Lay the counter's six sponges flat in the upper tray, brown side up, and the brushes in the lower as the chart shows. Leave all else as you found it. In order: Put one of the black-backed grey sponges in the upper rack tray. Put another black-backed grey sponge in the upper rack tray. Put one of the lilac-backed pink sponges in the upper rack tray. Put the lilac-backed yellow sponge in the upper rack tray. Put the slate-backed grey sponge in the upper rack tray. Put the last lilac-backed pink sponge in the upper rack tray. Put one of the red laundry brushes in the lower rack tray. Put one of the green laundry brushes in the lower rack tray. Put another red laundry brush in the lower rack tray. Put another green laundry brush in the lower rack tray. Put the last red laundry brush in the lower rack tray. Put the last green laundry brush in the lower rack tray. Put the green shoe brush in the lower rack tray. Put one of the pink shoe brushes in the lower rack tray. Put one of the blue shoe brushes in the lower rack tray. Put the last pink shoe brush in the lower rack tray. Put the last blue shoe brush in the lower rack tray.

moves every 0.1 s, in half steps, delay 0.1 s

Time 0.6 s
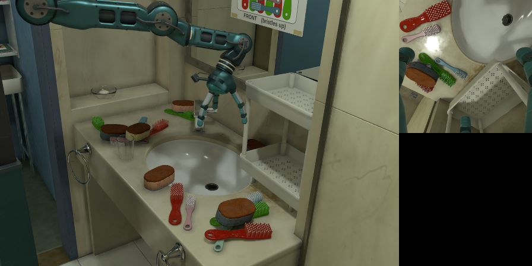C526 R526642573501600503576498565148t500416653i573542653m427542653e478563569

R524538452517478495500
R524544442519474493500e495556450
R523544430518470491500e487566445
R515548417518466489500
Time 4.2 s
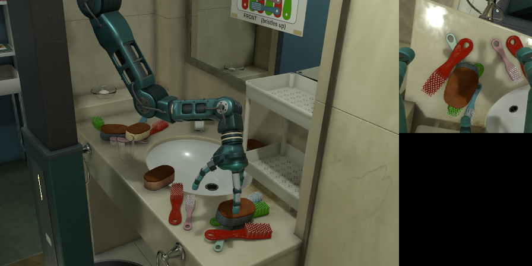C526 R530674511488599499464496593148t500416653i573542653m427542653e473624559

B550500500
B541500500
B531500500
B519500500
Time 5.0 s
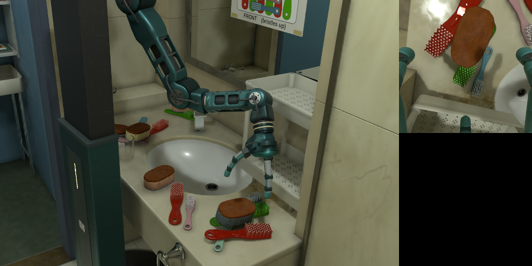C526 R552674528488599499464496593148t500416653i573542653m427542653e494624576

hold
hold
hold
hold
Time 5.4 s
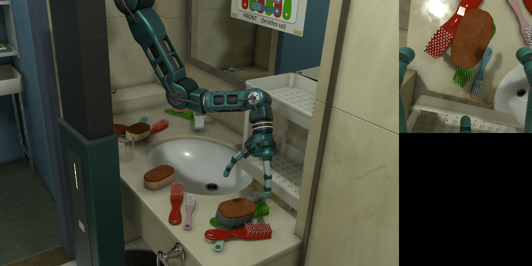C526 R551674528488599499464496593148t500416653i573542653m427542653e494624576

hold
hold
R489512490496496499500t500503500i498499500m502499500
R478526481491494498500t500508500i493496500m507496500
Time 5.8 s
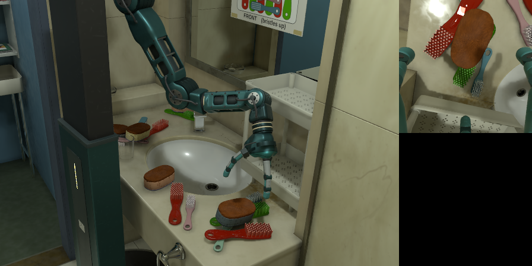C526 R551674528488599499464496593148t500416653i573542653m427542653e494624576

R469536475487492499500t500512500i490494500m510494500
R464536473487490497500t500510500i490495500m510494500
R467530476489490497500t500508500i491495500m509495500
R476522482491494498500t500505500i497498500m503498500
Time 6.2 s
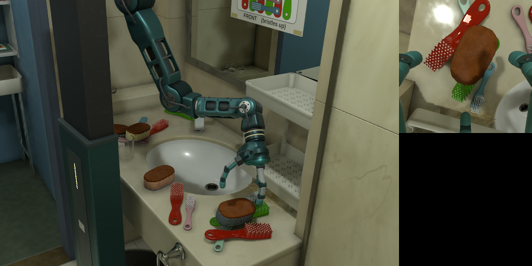C526 R545681523489599491458504591128t500428653i563536653m437536653e487628578

R489512490494498500500t500505500i497498500m503498500
R498506499t500499500i499500500m501500500
Rt500504501i487492501m513492501
Rt500499500i499499500m501499500
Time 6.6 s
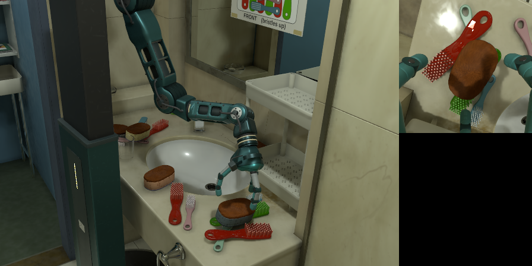C526 R542684520490599486456508589117t500433653i558534653m442534653e484629579

Rt500502500i499499500m501499500
R495506503501496498500t500515500i485491499m515491499
R489522511505490495500t500502499i502501499m498501499
R484538517507488494500
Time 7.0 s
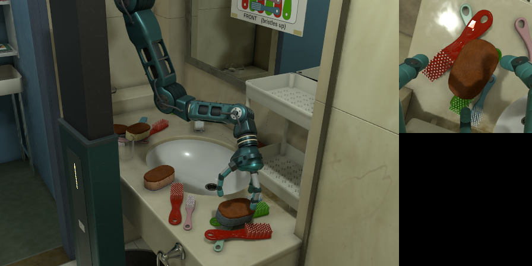C526 R542685521491599486455508589104t500438653i551530653m449530653e483630580

R483548515505492495500
R487550512503496497500
R490544509
R493532504
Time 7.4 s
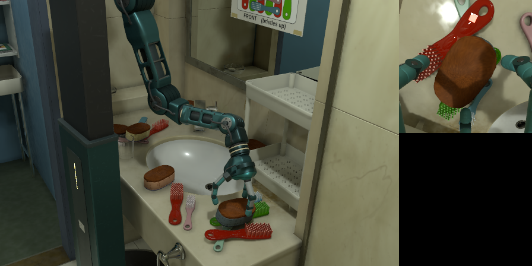C526 R539694524495599490450507586111t500436652i555532652m445532652e478632582

R497516503
hold
hold
hold
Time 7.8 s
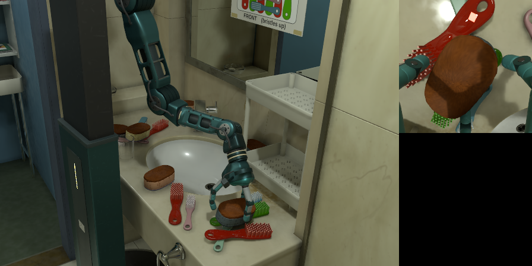C526 R538698525495599490450507586112t500436652i556532652m444532652e477632582

Rt500505500i496498500m504498500
Rt500511500i491495500m509495500
Rt500512500i489494500m511494500
Ri489494500m511494500
Rt500505500i495497500m505497500
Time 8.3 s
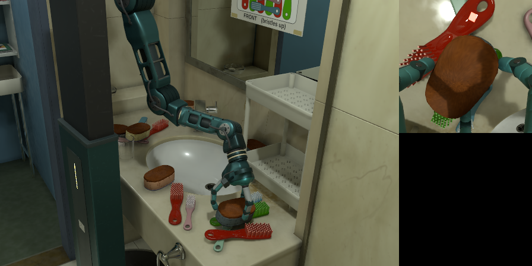C526 R538698525495599490450507586095t500445652i549528652m451528652e477632582

Rt500505500
Rt500507500i496497500m504497500
Rt500505500
Rt500499500
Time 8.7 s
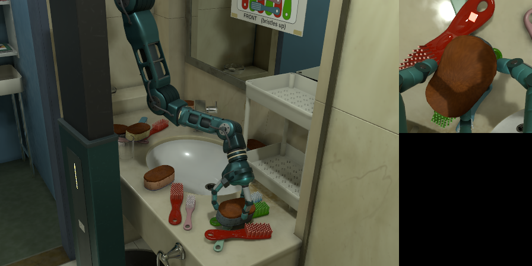C526 R538698525495599490450507586090t500448653i547527652m453527652e477632582

Rt500499500
R500500500
Rt500501500
Rt500504500
Rt500509499i490494499m510494499
Rt500513499i484491498m516491498
Rt500513499i484491498m516491498
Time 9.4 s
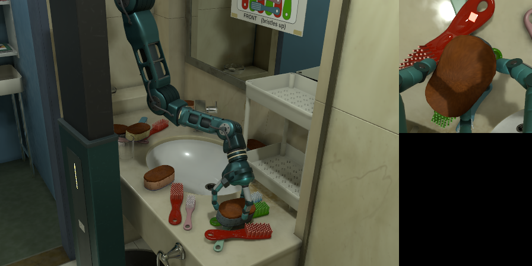C526 R538698525495599490450507586090t500447652i546526652m454527652e477632582

R500490500t500513498i484491497m516491497
R500466500t500513498i485491497m515491497
R502440499498500499500t500511499i488493498m512493498
R510414499495502495500t500508499i492495499m508495499
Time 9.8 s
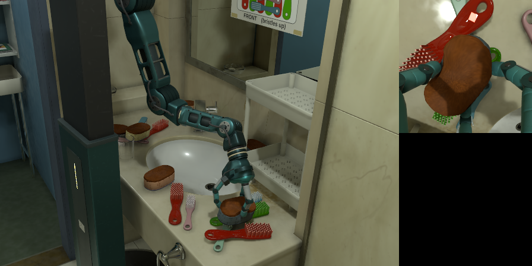C526 R538695525496599490450507586073t500453652i538522652m462522652e477632582

R521398501492502492500t500506500i495497500m506497500
R531390500489502489500t500505500i496498500m505497500
R537388500486504485500t500504500i496498500m504498500
R542388501485506483500t500504499i496498499m504498499
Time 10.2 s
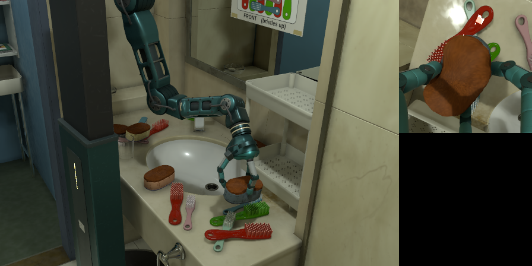C526 R542674524502599483451515586075t500453653i539523653m461523653e478632583

R544388503487506481500i496498499
R543390505487506481500t500504499m504497499
R541388506487506481500t500505500m506497499
R543390507489506482500t500507500i491495499m510494499
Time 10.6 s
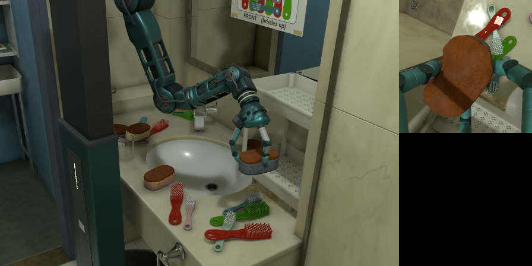C526 R552649524514595472459531586080t500452652i542524653m458524653e484630583

R546392510491506482500t500511499i486492498m514492498
R549394514493504483500t500513498i484491497m516491497
R551400519494504487500t500509499i488493498m512493498
R551418521498502492500t500506499i492496499m508496499
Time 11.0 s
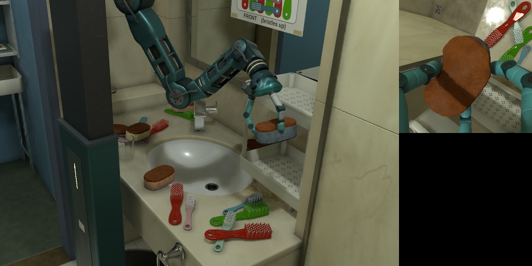C526 R562625526526590465467543584074t500454653i539522653m461523653e495624581

R552436525499500496500t500505499i495497499m506497499
R555454529500498500500t500504499i496497499m505497499
R559466534503496503500i496498499m504498499
R562474539504494507500t500504499
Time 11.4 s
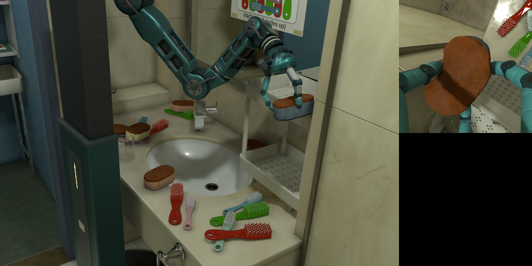C526 R574611532529589463469545584076t500453653i540523653m460523653e508616581

R565478542505494509500t500504500i495497500m504497500
R566482544505494509500i495497500
R564486545505492509500
R562490545505492509500t500508499i491495498m509495498
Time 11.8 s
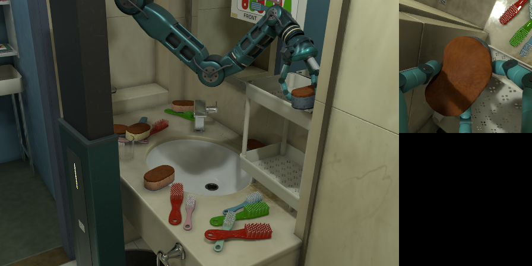C526 R588606541524591468463540584080t500452653i542524653m458524653e520605584

R562490545505494509500t500511498i486492497m514492497
R559494544505494509500t500512498m514492497
R555498543506494507500t500509499i490494499m511494499
R551502542505496505500t500506499i493496499m507496499
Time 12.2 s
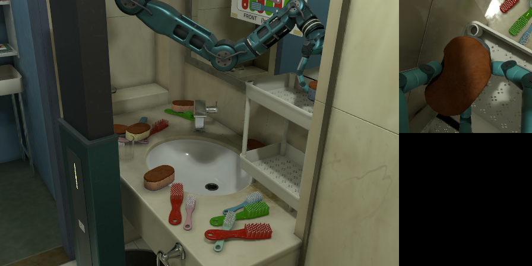C526 R601604550518594472456534583074t500454652i539522652m461523652e528593589

R543506538503496505500t500504499i495497499m505497499
R533510530503496503500i495497499m505497499
R522508519t500504500i496498500m505497500
R511504510500498500500t500504500m505497500
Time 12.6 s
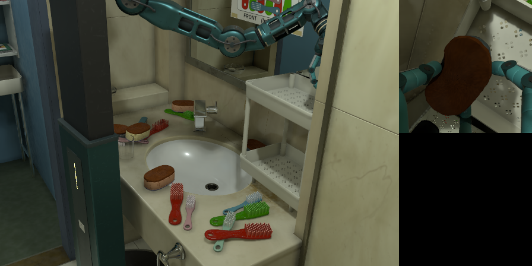C526 R610606559515596475452529583077t500453652i540523652m459523652e533583592

R502500501
hold
Rt500507499i492495498m508495498
Rt500508499i490494498m510494498
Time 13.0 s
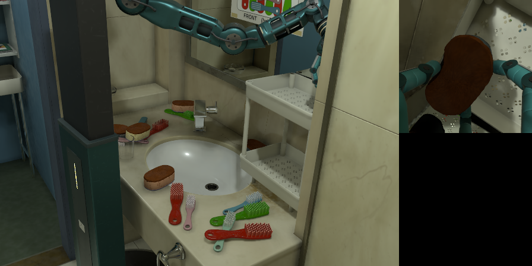C526 R612606560515596475451529583080t500452653i542524653m458524653e534582593

R500508506506502500500
R501518512513504501500t500507499i492496499m508496499
R503532510511504501500t500506499i494496499m506496499
R501546504t500505499i495497499
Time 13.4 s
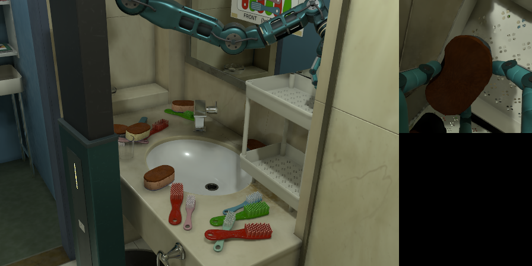C526 R612608561514597480453525584077t500453653i540523653m459524653e534581592

R499552502m505497500
R499552502t500504500i495497500
R502544501t500505500
R502538501t500507499i492495499m509495498
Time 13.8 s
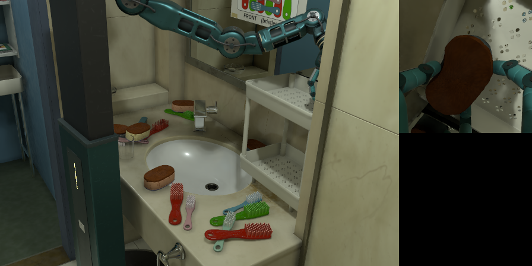C526 R612619562514597481453523585080t500452653i542524653m458524653e533585592

R505524503t500511499i487492498m513492498
R508512506t500513498i484491497m515491497
Rt500510499i487493498m512493498
R503502503t500506499i492495499m508495499
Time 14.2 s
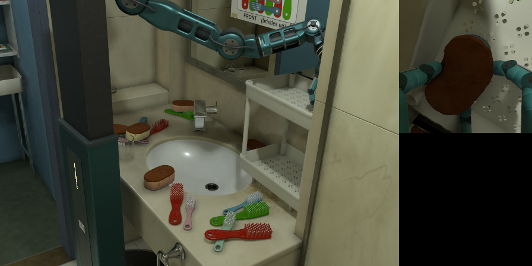C526 R613624562514597481453523585074t500454653i539523653m461523653e532585593

Rt500504499i495497499m505497499
Ri496497499m504497499
Rt500504499i496498499m504498499
hold
Rt500504500m505497500
Rt500501500i498499500m502499500
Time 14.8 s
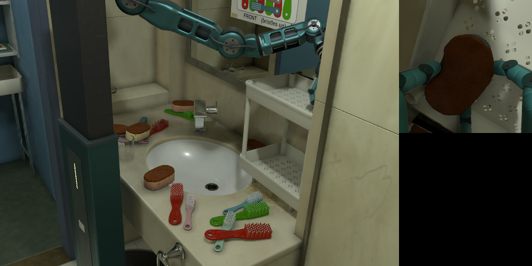C526 R613624563514597481453523585079t500452652i541524653m459524653e533585593

Rt500494500i504503500m495503500
Rt500491500i508505500m492505500
Rt500492500i507504500m493504500
Rt500494500i506503500m494503500
Rt500498500i503502500m495503499
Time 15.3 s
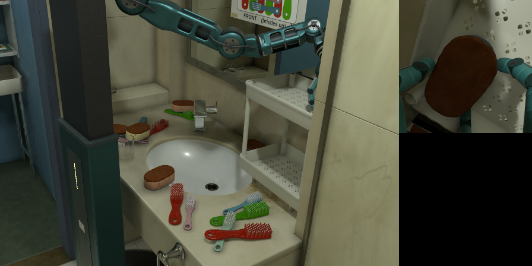C526 R613625563514597481453523585096t500443653i549528653m452528653e533585593

Ri501500500
R500496500t500501500m497502499
R502484499
R502470499
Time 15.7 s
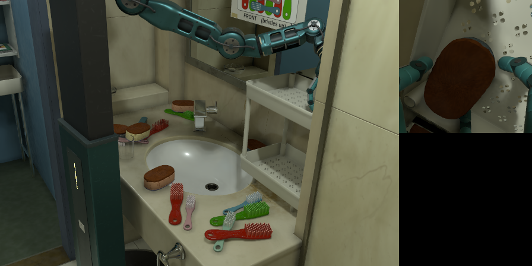C526 R613624563514597481453523585102t500441653i552530653m448530652e533585593

R501460502
R501454502
R500450500m501499500
R499454498
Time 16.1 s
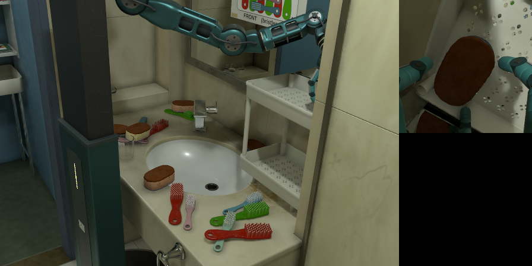C526 R614616563514597481453523585103t500441652i551530653m447531652e534582593

R498470499
Rm501499500
hold
hold
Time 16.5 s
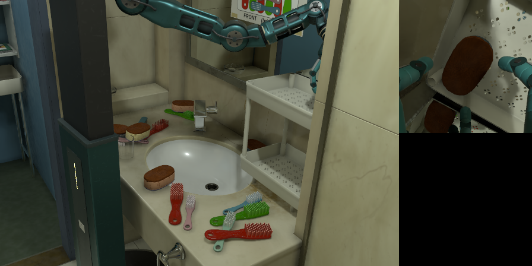C526 R613610563514597481453523585102t500441652i551530653m448530652e535579593

hold
R495492505505494503500t500497500i502501500m497501500
R487484512509488504500t500491500i507504500m493504500
R480476520514480505500t500486500i512507500m488507500
R474470526518474504500t500486500i515509499m485508500
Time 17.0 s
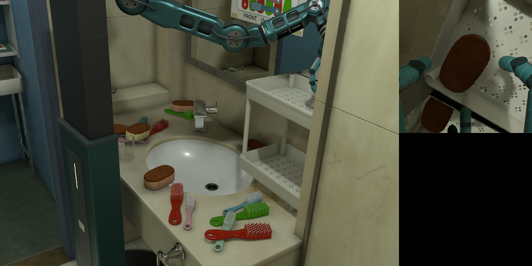C526 R612608564513598485449520584108t500438653i554531653m446531652e535580592

R468460534521466503500t500485500i515509499m485509500
R459456540523458500500
R454452544524450496500t500493500
R450448546523448492500t500496499
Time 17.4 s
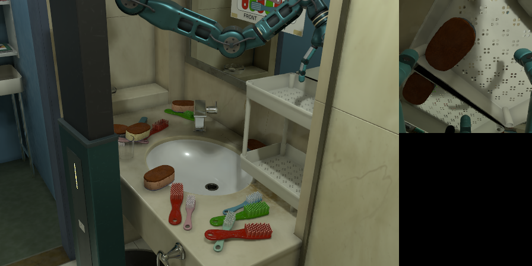C526 R605601572513599503430508571148t500419653i572541652m428542652e533584589

R447448549520446488500t500498500
R447448549519444487500
R443450551516444483500
R441450549513446480500
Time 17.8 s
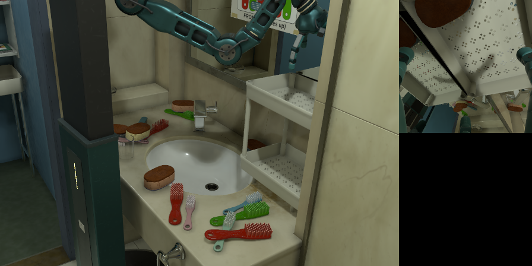C526 R595589583517596523408507538148t500415652i573542652m427542652e530588584

R441450549511446478500
R439450550511446478500
R435450553508446477500
R431450552508446475500
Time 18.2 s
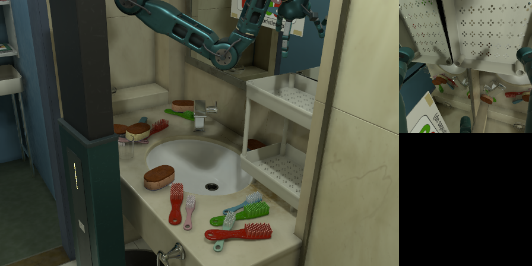C526 R582579594521591537402522500148t500415653i573542652m427542652e528591579

R427450553505446474500
R425448553501446475500
R421448554500446475500
R417448553498448476500
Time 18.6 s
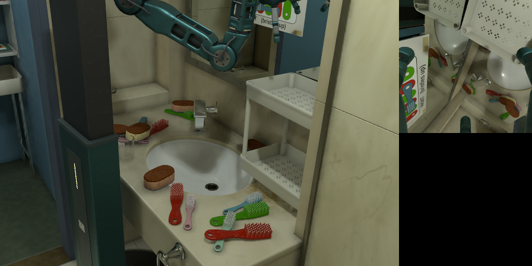C526 R566568605522586546416541463148t500415653i573542652m427542652e527590576

R413448554493448475500
R411448555489448476500
R409450554487448476500
R408452552486450477500
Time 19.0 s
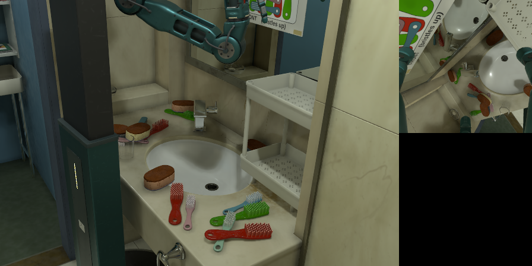C526 R548557617520585549446551433148t500415653i573542652m427542652e531583576

R406454550483450476500
R406456550483450476500
R411458547484454477500
R422464540486460479500
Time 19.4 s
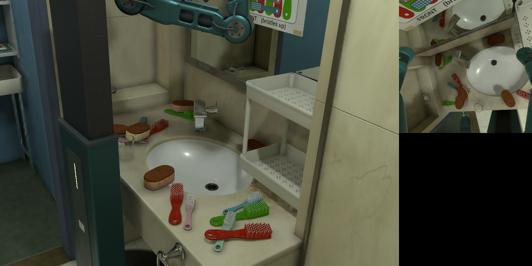C526 R528547627520587545485548414148t500415653i573542652m427542652e537567582

R437472529491470484500
R456480520495480489500
R478490510497488497500
hold
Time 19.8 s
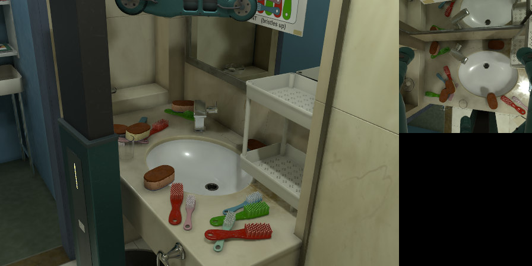C526 R514542634523588542511541409148t500415653i573542652m427542652e539553590

hold
hold
hold
R510518506503504510500t500506500i494497501m505497500
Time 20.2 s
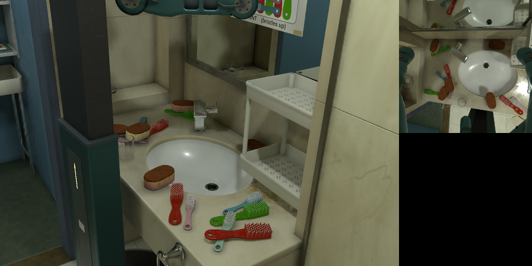C526 R514541634521588542513540409148t500415653i573542652m427542652e539553591

R523538510506510523500t500512500i489494500m510494500
R540560516511516534500t500511500i489494500m510494500
R549576520513520542500t500509500i490494500m510494500
R554586523512524546500t500506500i496498500m504498500
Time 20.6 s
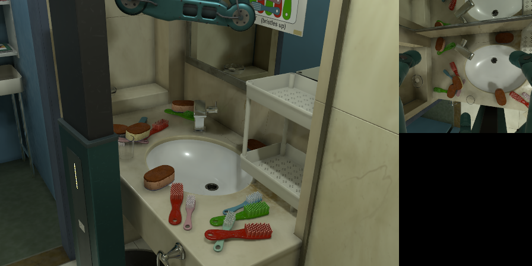C526 R518549636511588545500546411130t500426653i563536653m436537653e538566593

R552590523511528549500t500505500i496497500m504498500
R548594524507530548500t500505500i497498500m504498500
R547598522504532546500t500498500i494497500m506497500
R546604523499534544500t500497500i498499500m501499500
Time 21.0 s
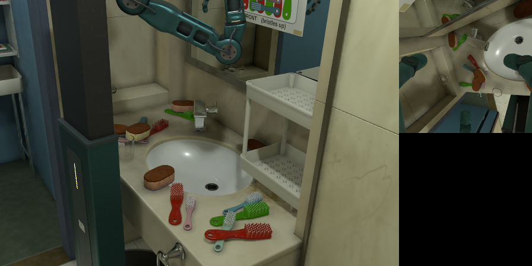C526 R529568642488584553466546418117t500433653i557533652m442533653e529594597

R545608521492536541500t500502499m501500500
R542608518486538541500t500505500i495497501m505497501
R540608516483538538500t500502500i501501500m500500499
R535610515478540535500t500501500m499501500
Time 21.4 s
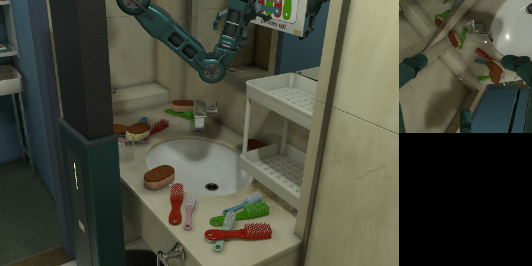C526 R538591646474580554433526430111t500435653i554531653m445532653e516611601

R532610512473540532500
R527606509468538527500
R523604508463538524500
R521602507463538518500
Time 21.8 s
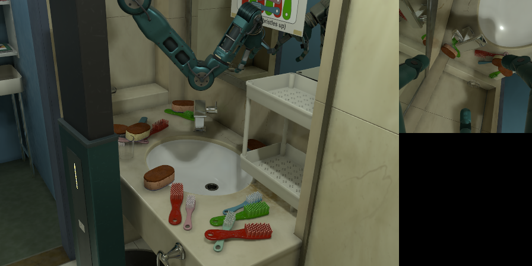C526 R544615648468582547413494450112t500436653i556532653m444532653e507618606

R520600505466536511500
R519594503471534506500
R518588504473532501500
R517582502476528494500
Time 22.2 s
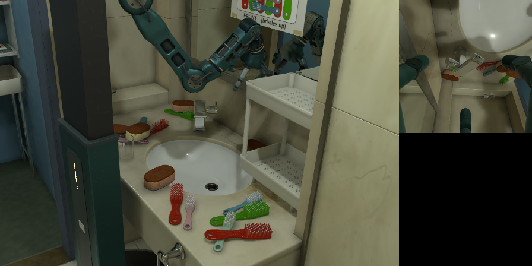C526 R548638649468588535406474478112t500436653i556532653m444532653e500623611

R518578499479526491500
R522576496482522488500
R523574494484520486500
R525574491488518485500
